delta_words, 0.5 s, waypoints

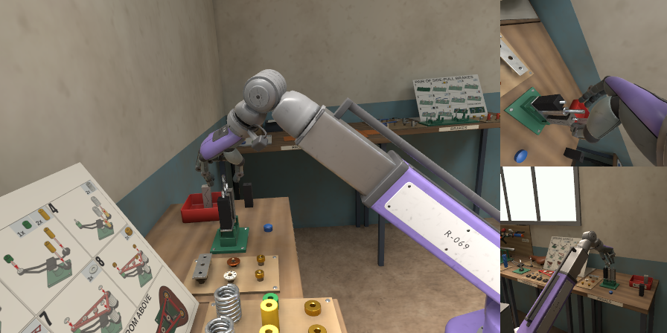R -80 205 680, 3 88 47, -100 0 6, 42, tips 15 18 123, 24 76 123, 6 76 123, -8 32 79, -18 32 71. Base. Camera 1181, -2 26 97, 100 9 0

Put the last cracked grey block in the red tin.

R right 1 down 42 away 21 tipaway 0 open 1t500500500i500500500m500500500r500500499l500500500 B500500500
